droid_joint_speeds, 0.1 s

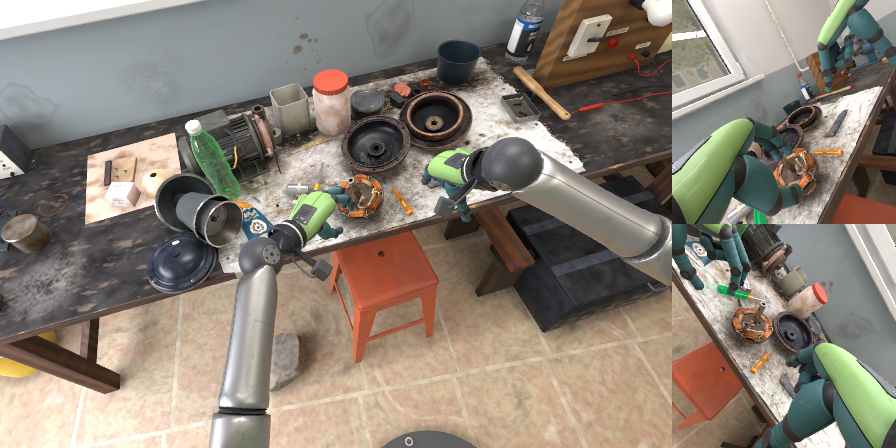R joints 43 24 -48 106 21 -88 27, 568 -93 188, 7 -18 -98, 94 34 0, 70, tips 15 -12 123, 16 101 125, 6 44 74, -10 40 66, -22 39 59. L joints 21 23 -19 88 76 -43 -39, 610 102 140, 28 -51 -81, -65 52 -55, 37, tips 15 -21 124, 24 -73 126, 6 -73 125, -10 -40 66, -21 -39 59. Camera 161 197 779, 56 -10 -82, -25 -97 -5

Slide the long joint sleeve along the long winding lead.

[0.00, 0.00, 0.00, 0.00, 0.00, 0.00, 0.00, 0.27, 0.000, 0.000, 0.000, 0.000, 0.000, 0.000, 0.000, 0.000, 0.000, 0.000, 0.000, 0.000, 0.000, 0.000, 0.000, 0.00, 0.00, 0.00, 0.00, 0.00, 0.00, 0.00, 0.61, 0.000, 0.000, 0.000, 0.000, 0.000, 0.000, 0.000, 0.000, 0.000, 0.000, 0.000, 0.000, 0.000, 0.000, 0.000]
